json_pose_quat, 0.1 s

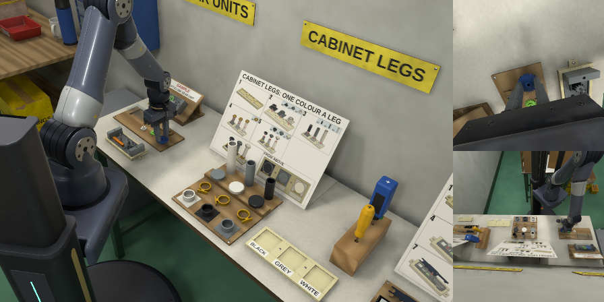R 413 -145 39, 0 0 -100, -81 59 0, 25. Base. Camera -692 -472 877, 78 7 -62, 12 -99 4
{"arm": {"position": [0.413, -0.145, 0.039], "rotation": [0.002, 0.455, -0.891, 0.001], "gripper": 0.025}, "base": [0.000, 0.000, 0.000]}

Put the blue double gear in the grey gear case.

{"arm": {"position": [0.412, -0.145, 0.038]}}
